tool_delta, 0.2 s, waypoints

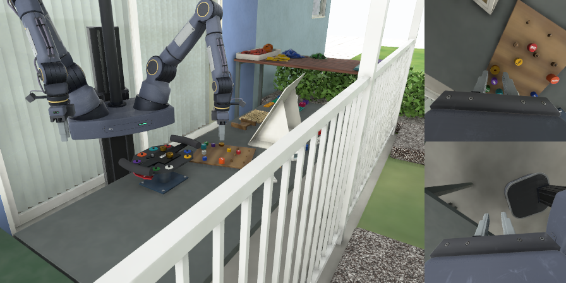R -523 438 1084, 0 100 0, -20 0 98, 27. L 41 539 1337, 0 100 0, 6 0 -100, 33. Base. Camera 597, 0 39 92, 100 0 0

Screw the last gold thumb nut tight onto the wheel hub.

R500500500 L500500521 B500500500
